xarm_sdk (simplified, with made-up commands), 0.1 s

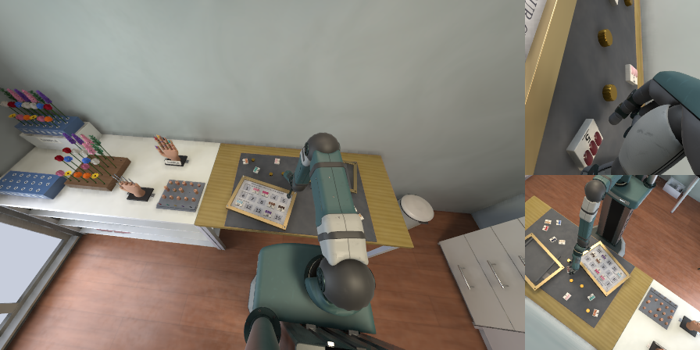R 624 58 40, 34 -38 -86, 75 66 0, 36, tips 15 12 124, 15 82 126, 6 43 74. Base. Camera 11 181 967, 56 6 -83, 11 -99 0
arm.set_servo_cartesian([624.5, 58.0, 40.4, 179.9, 30.6, 131.1])
arm.set_gripper_position(320)
arm.move_thumb(15.2, 11.7, 124.3)
arm.move_index(15.1, 82.3, 125.7)
arm.move_middle(6.0, 43.2, 74.1)
base.move(0.0, 0.0, 0.0)

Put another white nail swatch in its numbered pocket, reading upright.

arm.set_servo_cartesian([624.6, 57.1, 37.3, 179.9, 30.6, 131.1])
arm.set_gripper_position(327)
arm.move_thumb(15.4, 10.8, 124.3)
arm.move_index(15.1, 82.5, 125.7)
arm.move_middle(6.0, 43.2, 74.2)
